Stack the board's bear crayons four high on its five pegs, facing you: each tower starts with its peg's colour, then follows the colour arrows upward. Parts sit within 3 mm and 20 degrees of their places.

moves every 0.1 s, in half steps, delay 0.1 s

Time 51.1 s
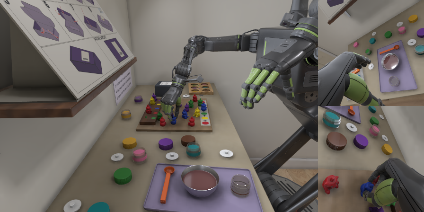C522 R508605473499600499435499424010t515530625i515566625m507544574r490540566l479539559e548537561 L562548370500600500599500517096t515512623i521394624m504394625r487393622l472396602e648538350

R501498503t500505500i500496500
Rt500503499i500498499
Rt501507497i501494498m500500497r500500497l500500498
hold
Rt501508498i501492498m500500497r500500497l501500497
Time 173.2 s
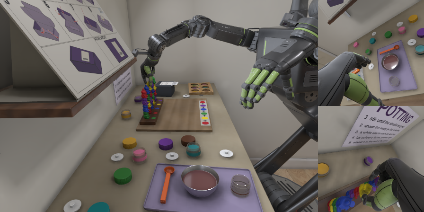C522 R479573512502600501450500586022t515521624i515573625m506543573r490540565l478540558e549511540 L562548370500600500599500517096t515512623i521394624m504394625r487393622l472396602e648537350

R556434553500494500500t500485500i499515500e535440578
R578446571498492499500t500481500i500519500e546446604
R589468584497490501500e555460618
R592490586499490502500t500492500e560478616
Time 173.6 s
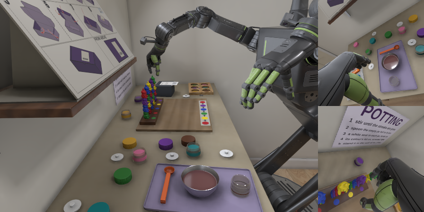C522 R492560524501600501445500583044t515507624i515588625m506543574r490540566l479539559e559498562 L562548370499600500599501517096t515512623i521394624m504394625r487393622l472396602e648537350

R593506584500490500500e563496611
R594512582499490497500e563522615
R593514584498490499500e567542616
R593512584500490500500
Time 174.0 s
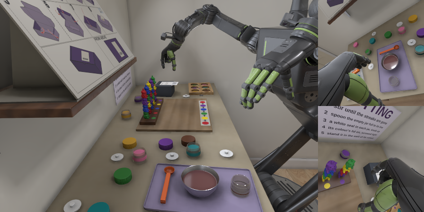C522 R509561540500600500439500580051t515502624i515592625m506543574r490540566l479539559e569498581 L562548370500600500599500517096t515512623i521394624m504394625r487393622l472396602e648537350

R590514582500490500500
R584512577500492500500
R564510555500494500500
R538506532500496500500
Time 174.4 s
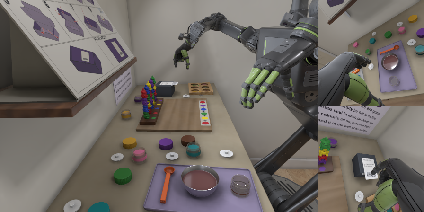C522 R528563557499600500434499575051t515502624i515592625m506543574r490540566l479539559e586511603 L562548370499600500599500517096t515512623i521394624m504394625r487393622l472396602e648537350

R516502513
hold
hold
hold
